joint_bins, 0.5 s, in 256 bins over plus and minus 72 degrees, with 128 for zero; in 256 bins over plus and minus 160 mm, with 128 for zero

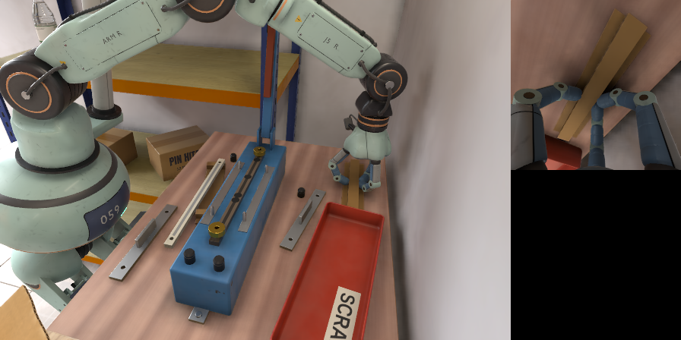R joints -17 47 65 -3 58 15, 584 187 3, 0 0 -100, 100 6 0, 16, tips 0 -30 133, 9 5 130, -5 5 132. Torso joints 208. Base. Camera 570 -490 453, -28 79 -54, 94 33 1

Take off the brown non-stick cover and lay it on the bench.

128 128 128 128 128 128 84 128 122 133 139 134 130 112 135 129 128 128 128 128
